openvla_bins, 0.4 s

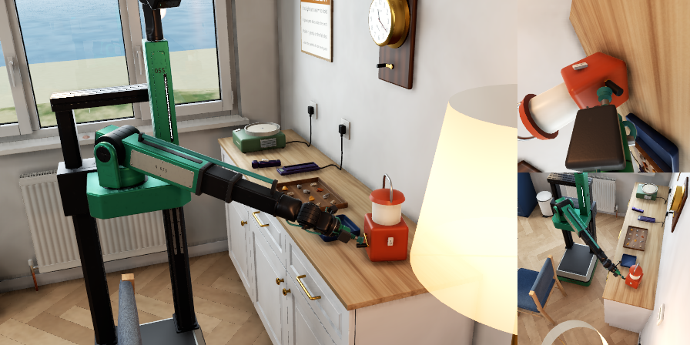R 327 217 1665, 89 43 17, -46 83 32, 40. Camera 893, -5 -93 -36

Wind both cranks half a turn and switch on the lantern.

129 149 143 128 128 128 255
